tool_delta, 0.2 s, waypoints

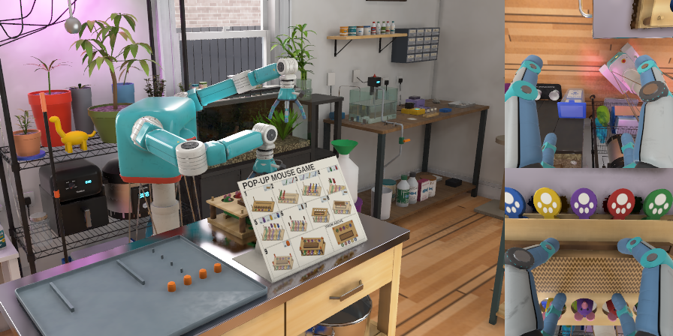R 35 591 1639, 0 100 0, -100 0 6, 91, tips 0 -52 123, 51 0 123, 0 52 123, -51 0 123. L 142 399 2045, 0 100 0, -10 0 -99, 126, tips 0 73 123, 73 0 123, 0 -73 123, -73 0 123. Base. Camera 1625, -1 29 96, 100 2 0

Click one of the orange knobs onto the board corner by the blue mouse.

R527525485500500500503t500498500i504500500m500501500r497500500 L500500500 B500500500
